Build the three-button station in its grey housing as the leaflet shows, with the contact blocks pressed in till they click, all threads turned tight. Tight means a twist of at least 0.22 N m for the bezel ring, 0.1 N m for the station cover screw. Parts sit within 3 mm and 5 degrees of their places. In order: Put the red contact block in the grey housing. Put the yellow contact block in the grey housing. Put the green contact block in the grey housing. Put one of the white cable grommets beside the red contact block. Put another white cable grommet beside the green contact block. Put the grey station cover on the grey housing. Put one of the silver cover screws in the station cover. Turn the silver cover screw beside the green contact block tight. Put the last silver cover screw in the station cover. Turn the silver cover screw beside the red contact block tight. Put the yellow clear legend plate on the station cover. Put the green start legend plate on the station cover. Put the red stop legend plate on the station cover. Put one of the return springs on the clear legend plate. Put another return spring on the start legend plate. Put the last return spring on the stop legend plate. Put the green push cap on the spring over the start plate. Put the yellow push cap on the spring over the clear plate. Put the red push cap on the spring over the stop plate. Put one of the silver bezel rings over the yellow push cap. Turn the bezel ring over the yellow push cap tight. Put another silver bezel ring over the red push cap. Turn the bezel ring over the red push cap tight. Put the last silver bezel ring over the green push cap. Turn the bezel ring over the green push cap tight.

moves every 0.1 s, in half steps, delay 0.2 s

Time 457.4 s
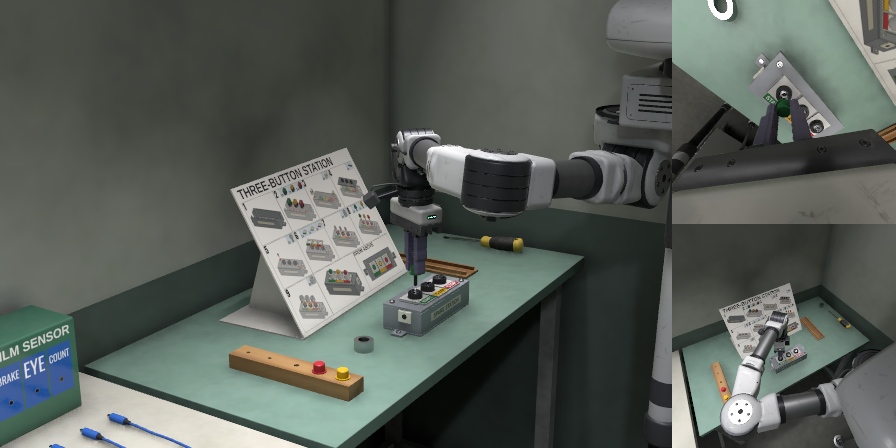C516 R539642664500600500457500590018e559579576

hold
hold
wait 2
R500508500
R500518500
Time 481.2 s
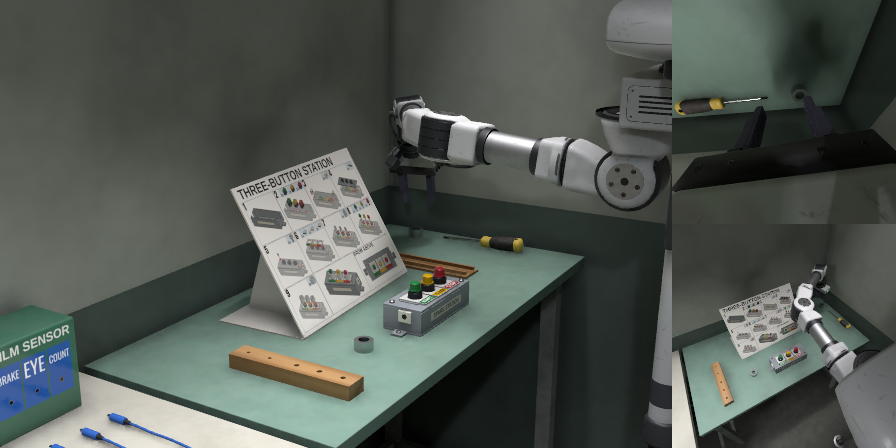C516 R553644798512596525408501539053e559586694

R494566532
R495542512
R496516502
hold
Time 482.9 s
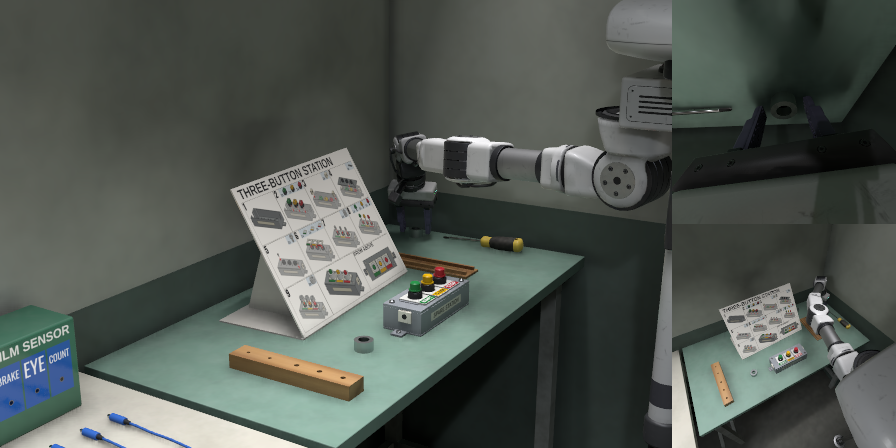C516 R552664807510595529406500533053e568598703

hold
hold
hold
hold
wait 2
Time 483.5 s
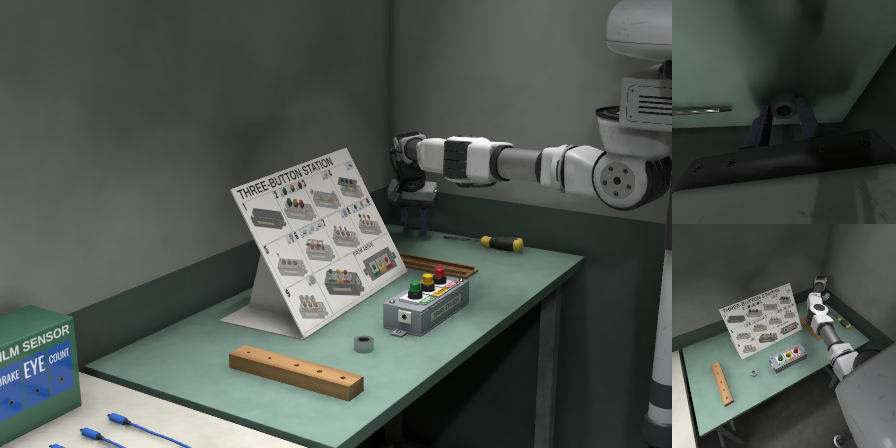C516 R552664807510595529406500533034e568598703

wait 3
R498486499
R498466496
R491430482500498500500
R484400460500496500500
R468382426500496500500
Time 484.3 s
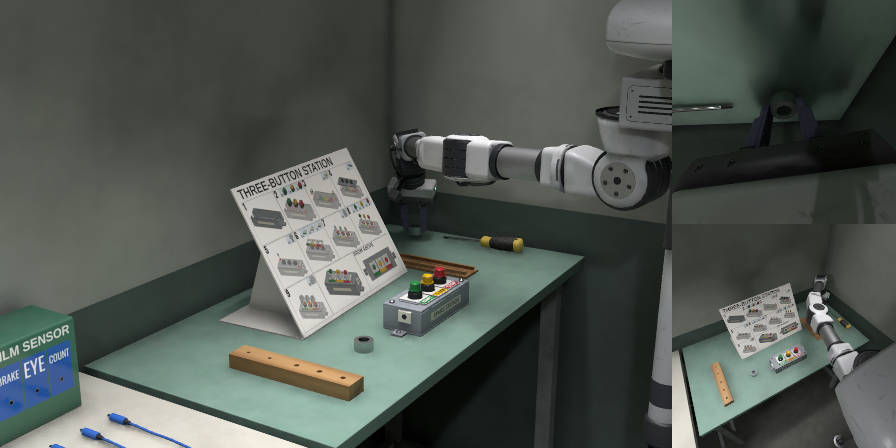C516 R552660806510595529406500533034e565594701

R462382397498494499500
R457404374498492499500
R460430364500492497500
R464464360500494497500e441474359
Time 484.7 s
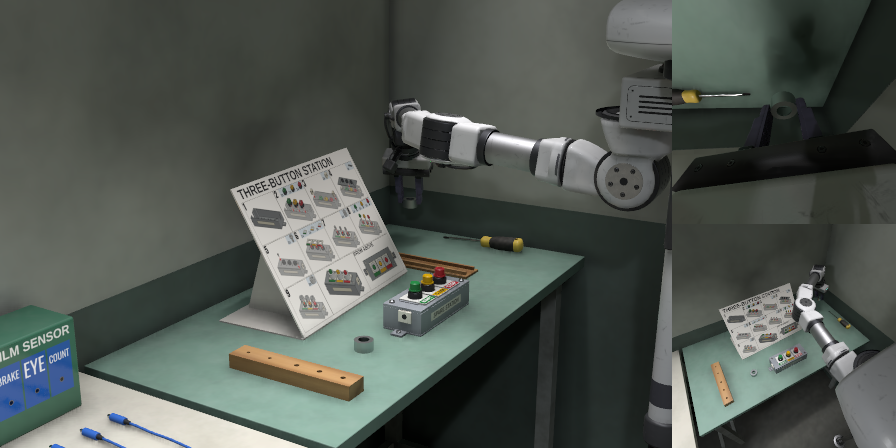C516 R546637790508595530404499529034e550579680

R468486358498494499500e454486359
R474500357498492499500
R480500357498492499500
R487500358498492499500
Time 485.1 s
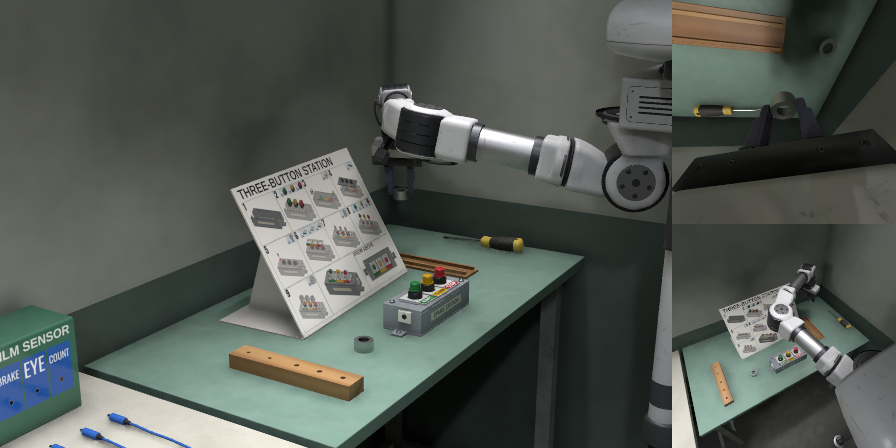C516 R539630762507595530403499524034e540575650

R492500357498492499500
R498500357498492499500
R504500356500492497500e525498356
R511500357501494498500e536504358
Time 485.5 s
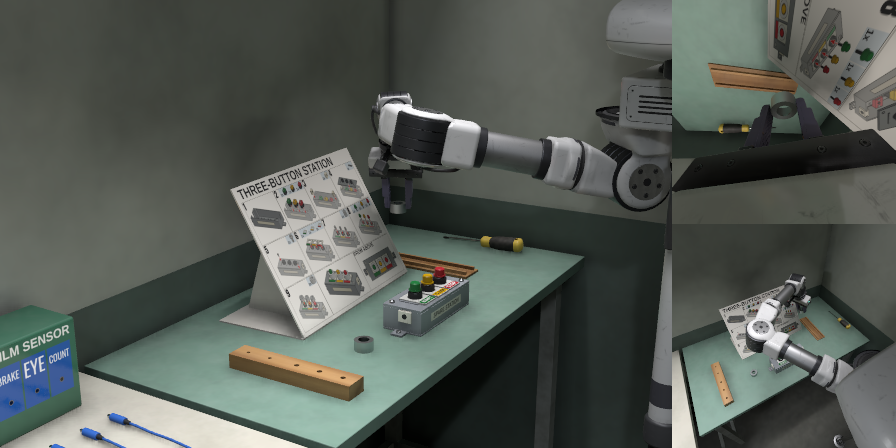C516 R536630733505595530402499519034e540572622

R515500358500494500500e548504360
R519500359498492499500
R525502362498492499500
R530508368498492499500
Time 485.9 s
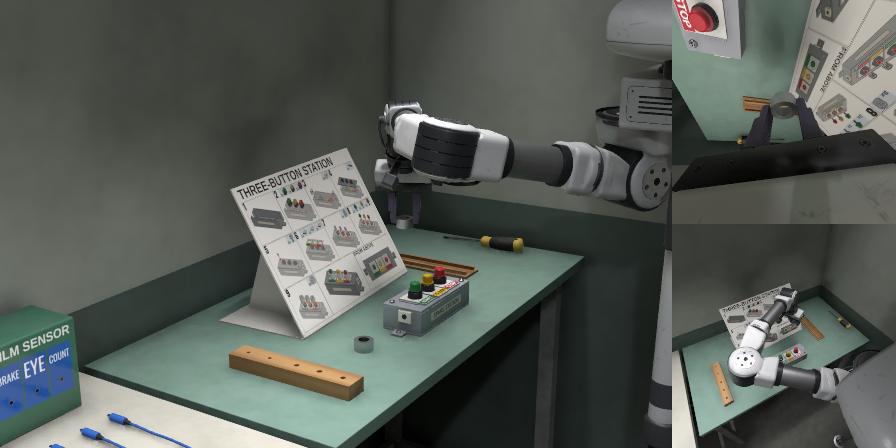C516 R539630704503595531401499514034e549572593

R530518384500494500500
R524542416500496497500
R515560448500498497500e536538454
R507556477
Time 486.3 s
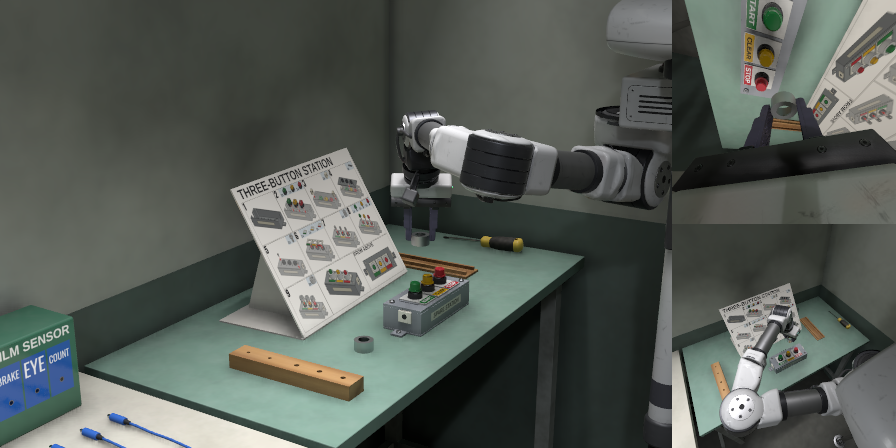C516 R545634678502595531400500508034e565574572

R502536491
R501516498
hold
hold
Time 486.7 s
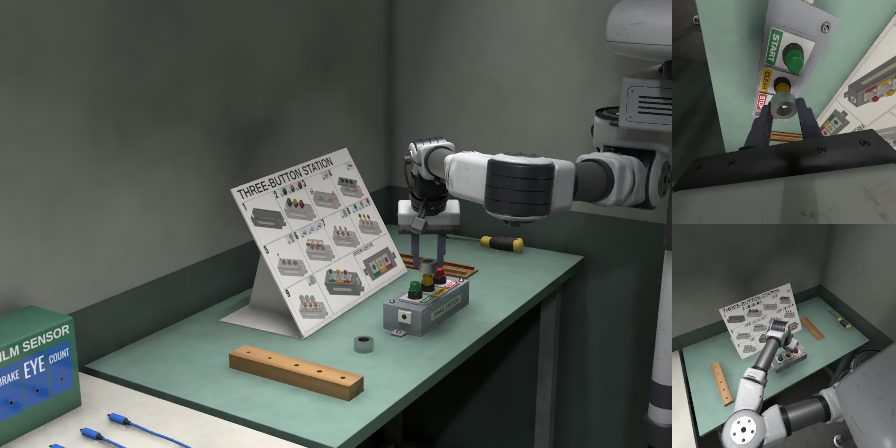C516 R546643674503595531400500508034e566579569

hold
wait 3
R498510499
R498518499
R497524500500500503500
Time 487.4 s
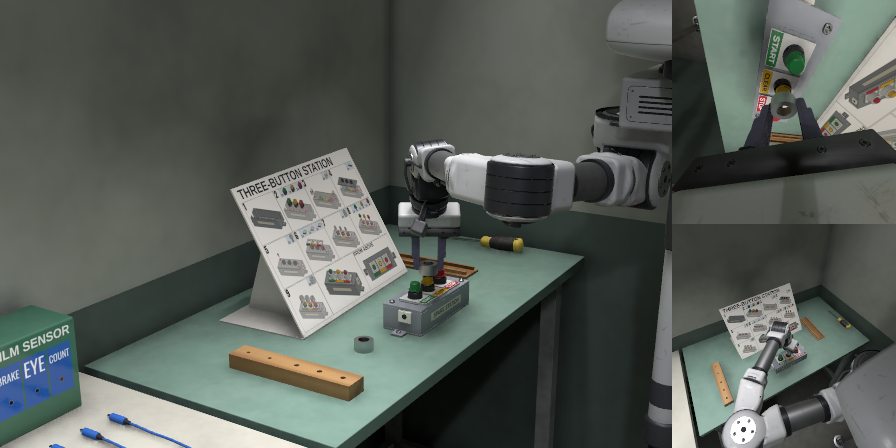C516 R546643674503595531400500508034e566579569

R497522500
R500516500
hold
R501504498
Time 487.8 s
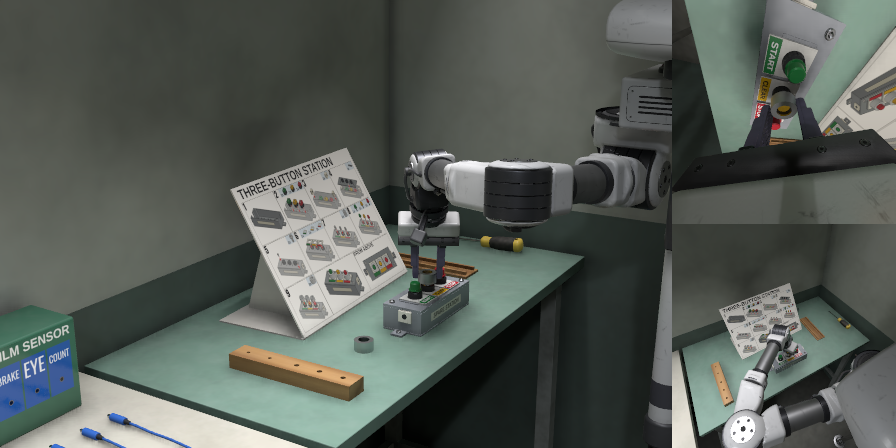C516 R545648674501595531400499508034e566581569

R500504500
R500504500
R500504500
R500504500
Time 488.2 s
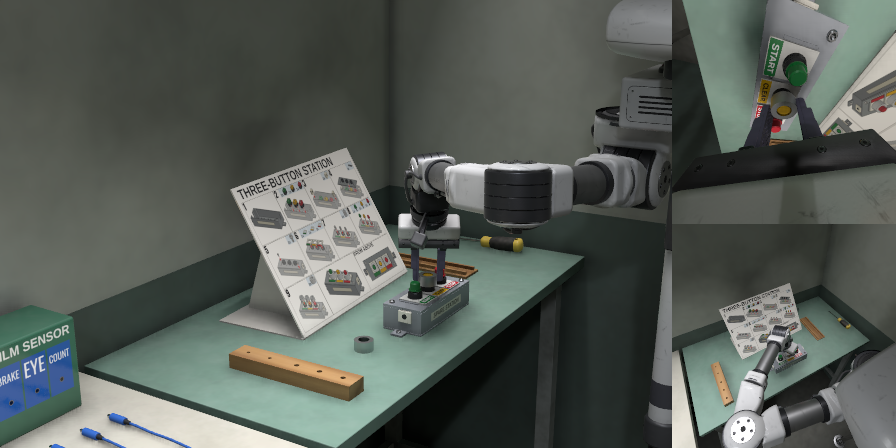C516 R545649674501595531400499508034e566581569

R500506500
R500508500
R500510500
hold
R500510497
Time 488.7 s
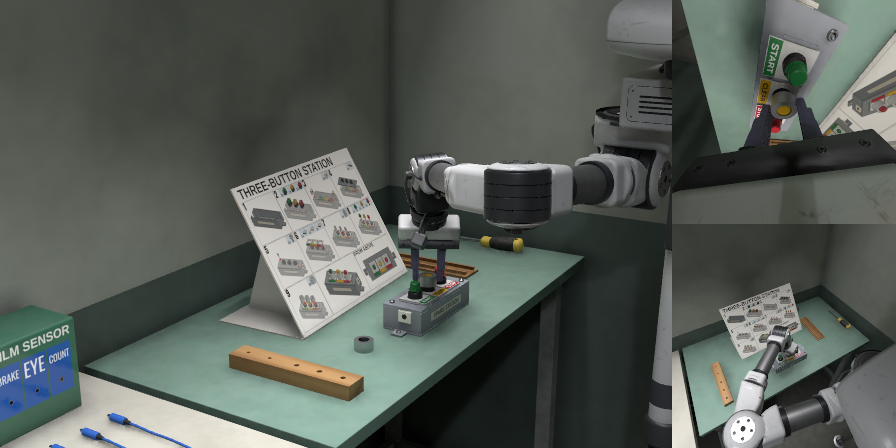C516 R546649675501595531400499508034e566582569

R500510497
hold
hold
R500502500500500500510
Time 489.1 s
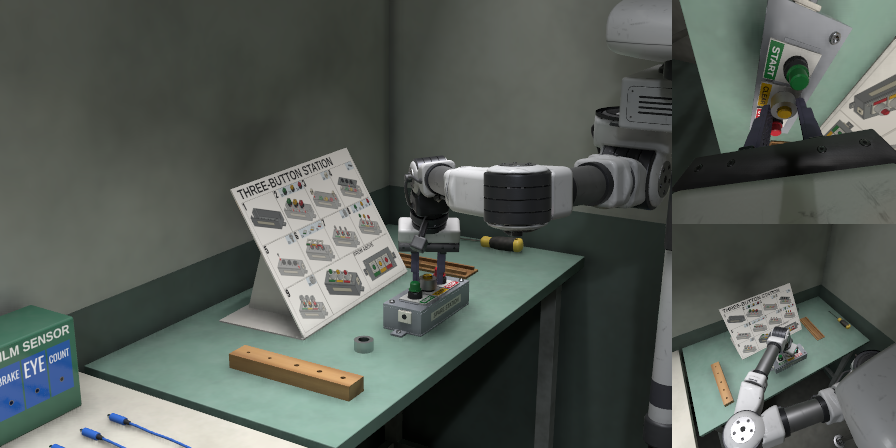C516 R546650674502595531400499508034e566582569

R500502500500500500506
hold
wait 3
R500498500497500500500
R500496500492500501500
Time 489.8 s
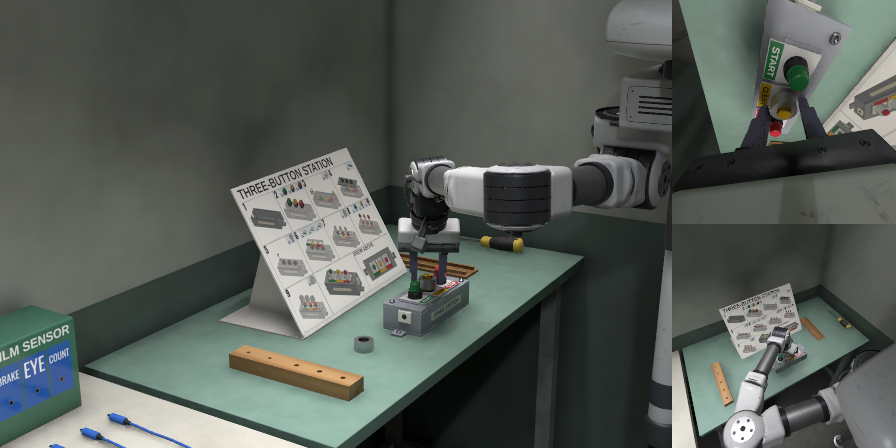C516 R546650674502595531400499508040e566582569

R500494500486500501500
R500494500484500500500
R498494499484500500500
R498494499486500501500
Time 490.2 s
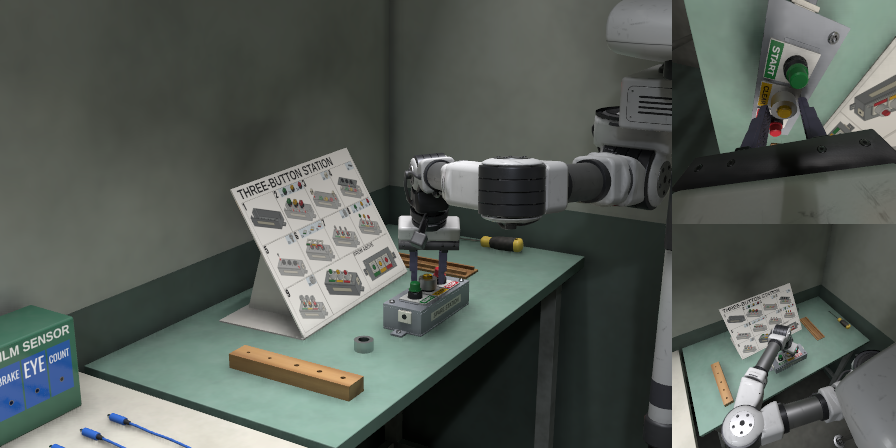C516 R546649674501597524400499508040e563578573

R498494499486500501500
R500494500486500501500e484452534
R501494498484500500500e488424545
R501494498484500500500e494406553
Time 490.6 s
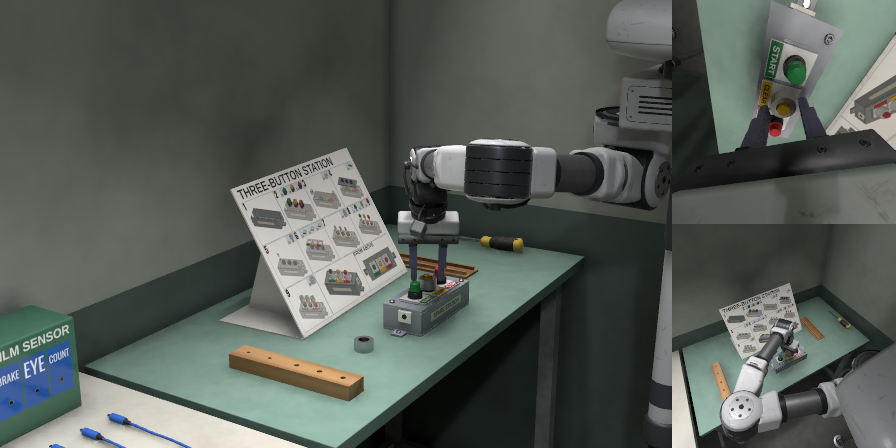C516 R545648674501599514400500508040e559571579

R498494499486500501500e500410555
R498492499486500501500e502420554
R498500499489506501500e496458539
R500516500494516500500e485514511
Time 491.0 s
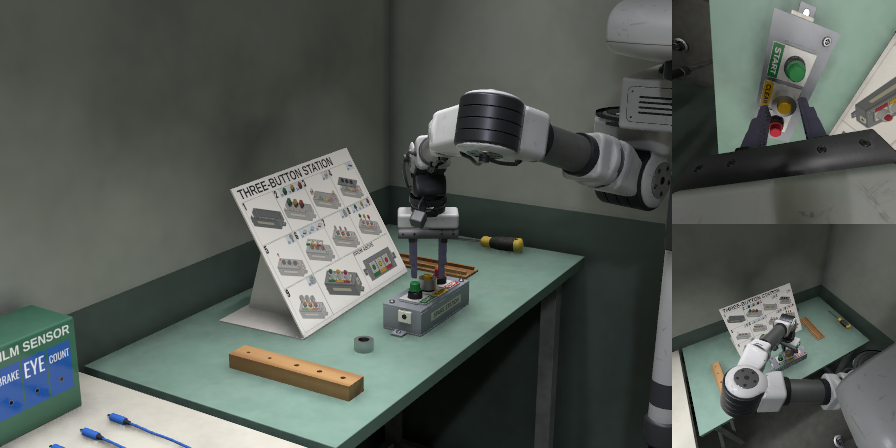C516 R545647674500600503400500508040e558554590

R501524498499518502484e484540494
Re491528492
R500502500500502500500
hold
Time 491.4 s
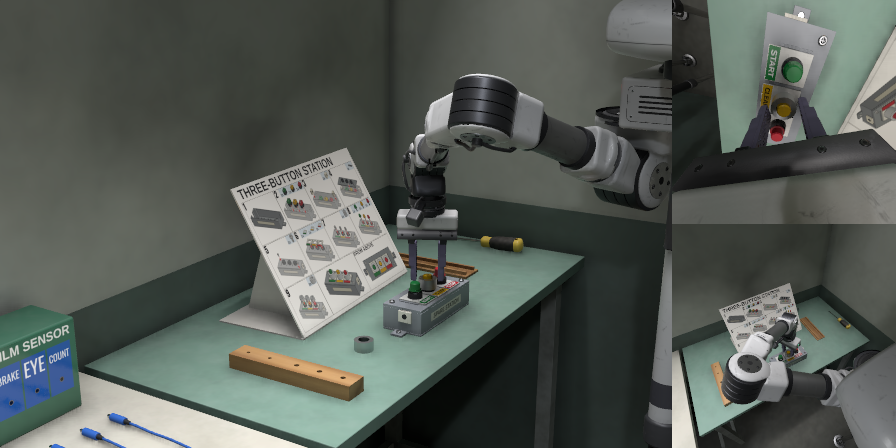C516 R545650674500600500401500517040e556557591

hold
hold
hold
hold
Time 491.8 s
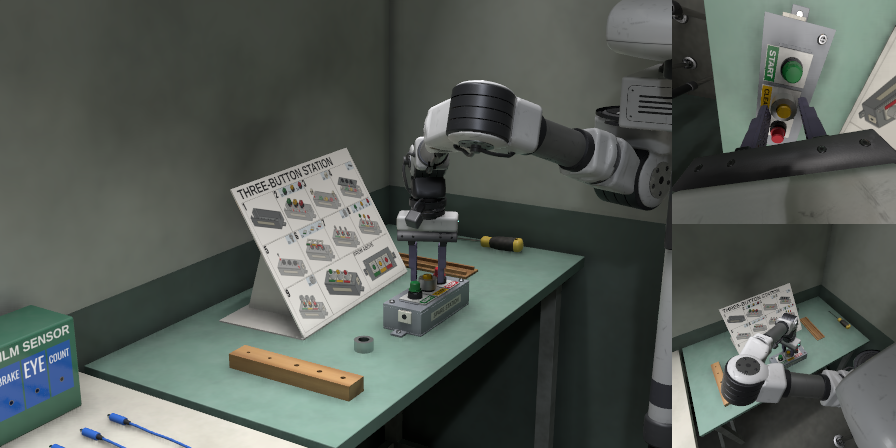C516 R545650674500600500401500517040e556557591

hold
hold
R500500500500518500500e495528490
R500500500500550500500e491546482
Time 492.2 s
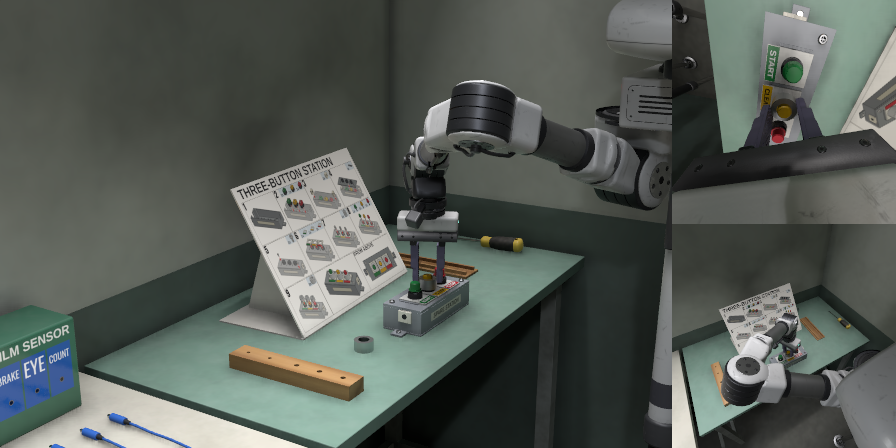C516 R546650674500600500401500517034e556557591

R500500500500584500500
R500500500500608500500
R500500500501622498500
R500500500501626498500
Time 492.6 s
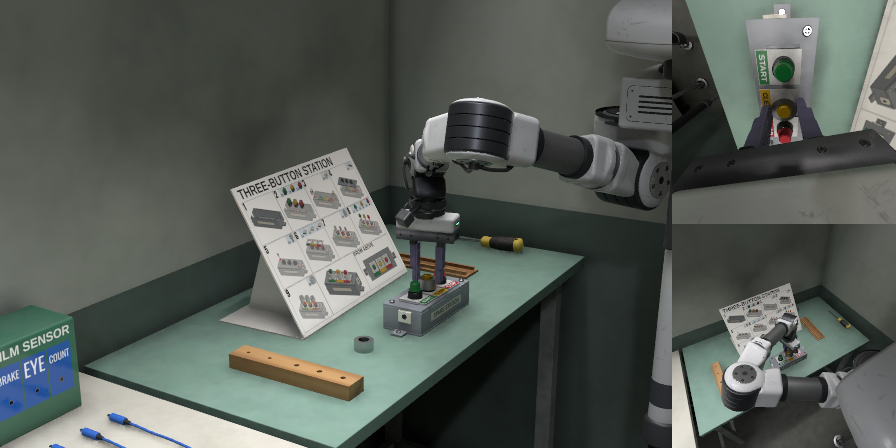C516 R546650674500600500416500555034e554564588

R500500500501628498500
R500500500501628498500e498526490
R500500500501628498500
R500500500503628500500
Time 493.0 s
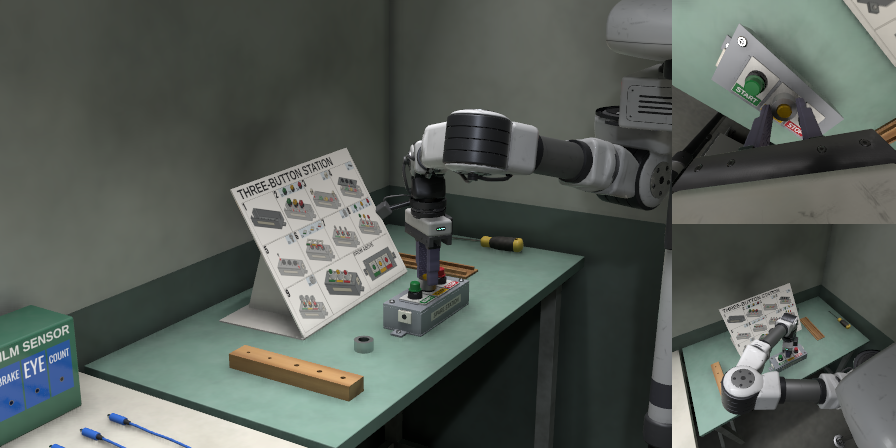C516 R546650674500600500489500599034e554568587

R500500500503628500500
R500500500501628498500
R500500500501628498500
R498500499501628498500
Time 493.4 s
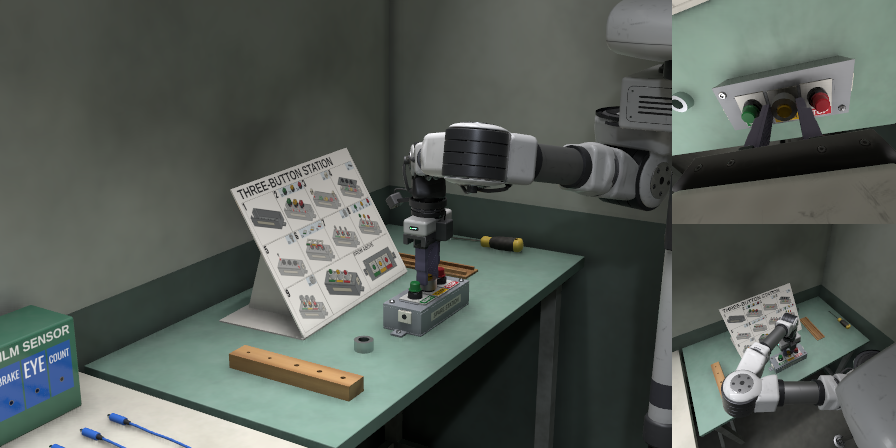C516 R546650674499600500578501562034e554572586

R498500499501628498500
R498500499501628498500
R498500499500626497500
R498500499500626497500
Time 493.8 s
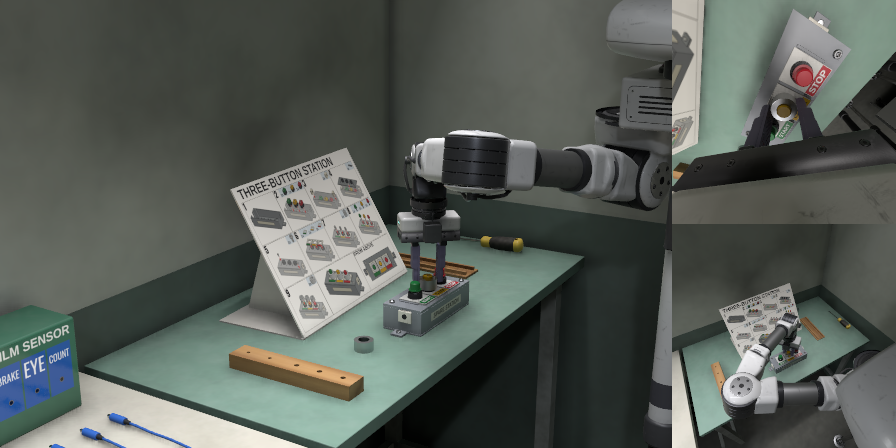C516 R546650674499600500599501488034e554574586

R498500499500628497500e498520496
R498500499498628499500
R498500499498628499500
R498500499498628499500
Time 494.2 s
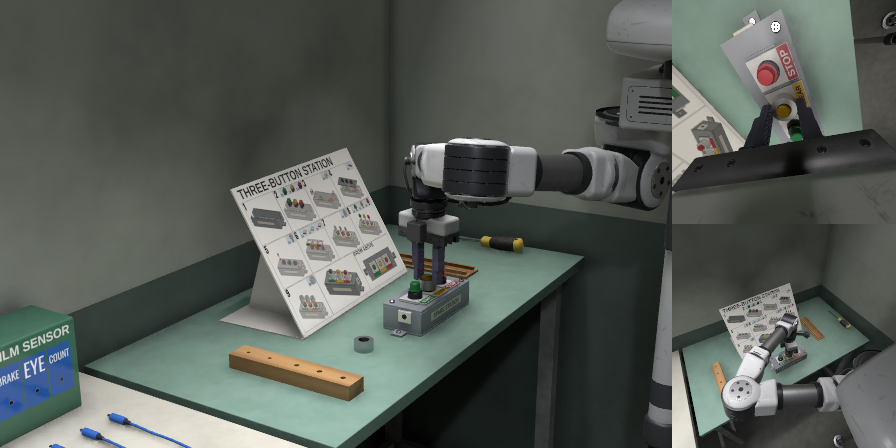C516 R546650674500600501553501415034e553578585

R498500499500628500500
R497500500500628500500
R497500500500628500500
R497500500500628500500
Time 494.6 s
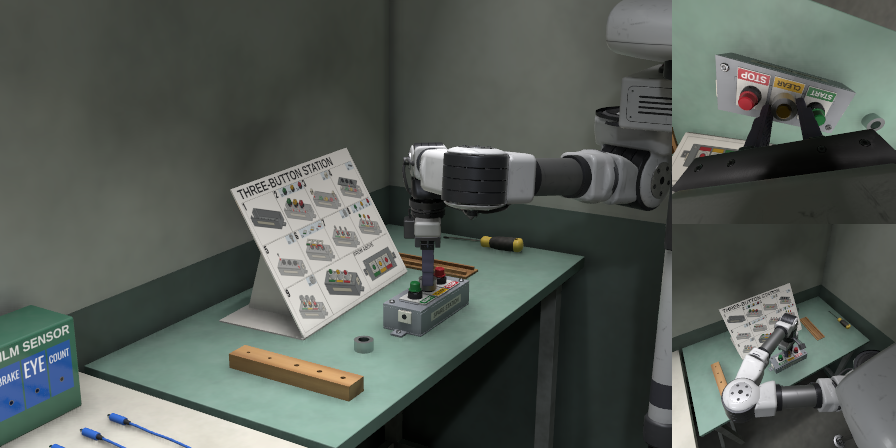C516 R546650674500600500457500410034e553579585

R497500500502618501500
R497500500502602501500
R499500502500572500510
R499500502500536500506
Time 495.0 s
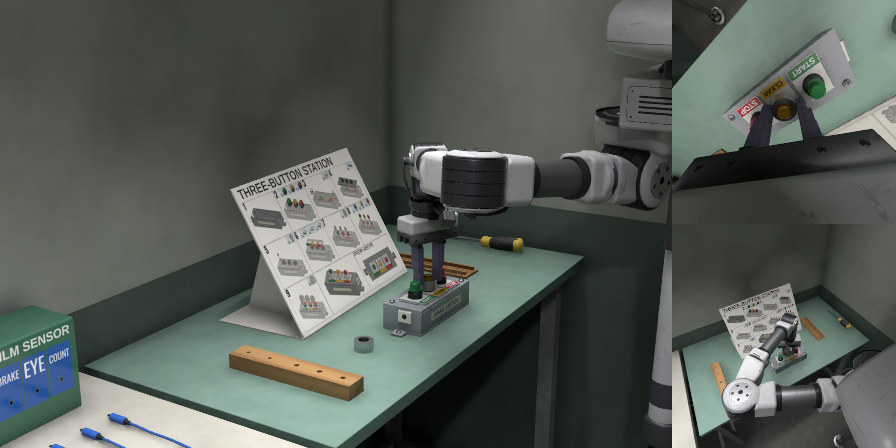C516 R546650674500600500407500463034e553580585

hold
hold
hold
hold
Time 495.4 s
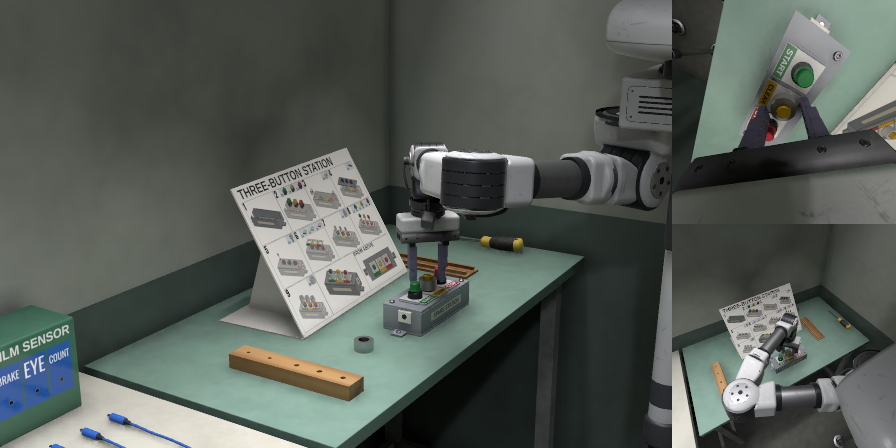C516 R545650674500600500401500486040e553580585

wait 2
R500500500500468500500
R500500500500432500500e500504500
R500500500500400500500
R500500500500384500500
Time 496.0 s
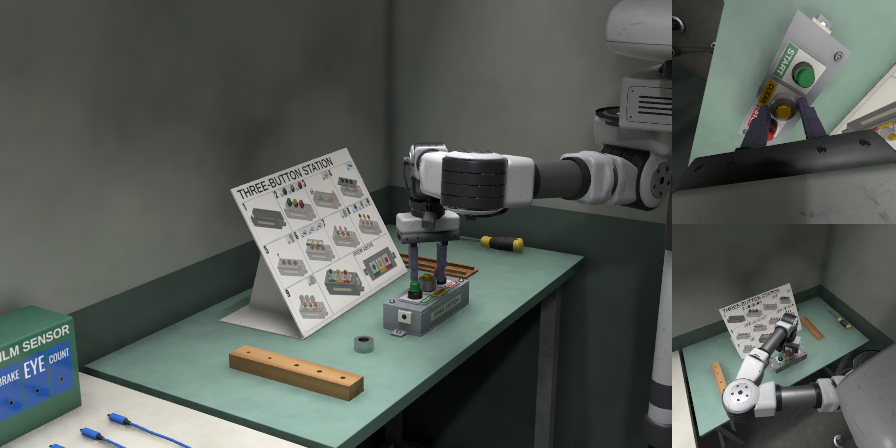C516 R545650674500600500404500472040e553581585

R500500500499374502500
R500500500499372502500
R500500500500372500500
R500500500500374500500
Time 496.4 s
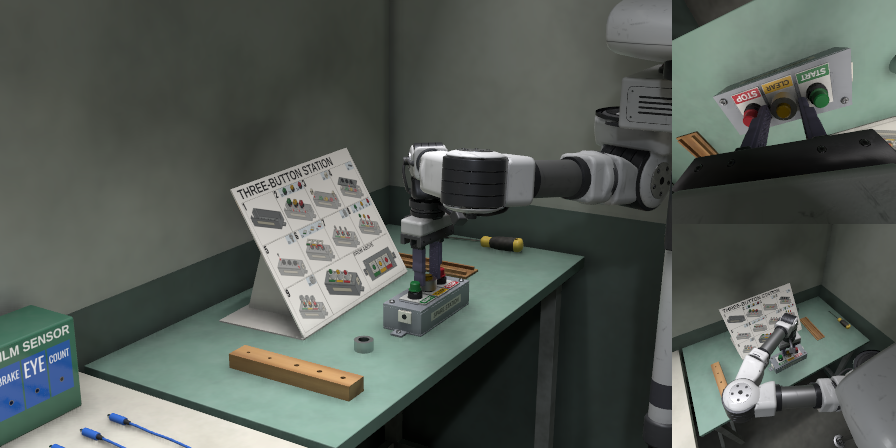C516 R546650674500600500455500411040e553579585

R500500500500374500500
R500500500500372500500e501496498
R500500500500372500500
R500500500500372500500
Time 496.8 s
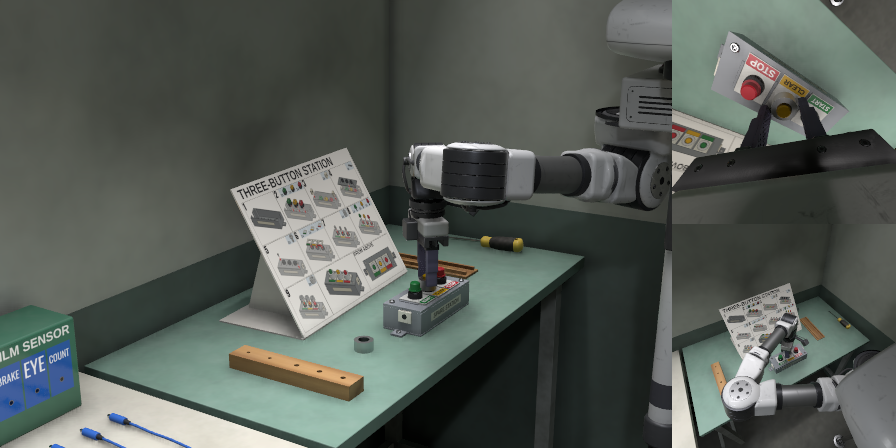C516 R546650674500600500541500409040e553577585

R500500500499372502500
R500500500499372502500
R500500500500372500500
R501500498500372500500
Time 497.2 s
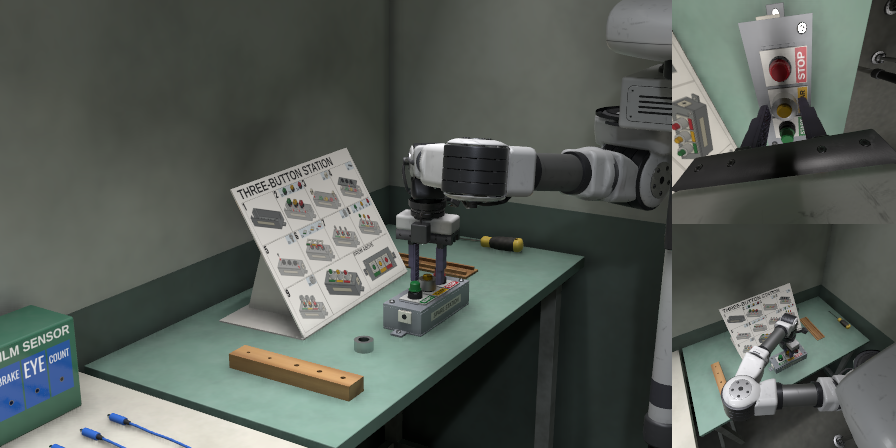C516 R545650674500600500597500475040e553574586

R500500500500372500500
R500500500500374500500e502494501
R500500500500374500500
R500500500499372502500
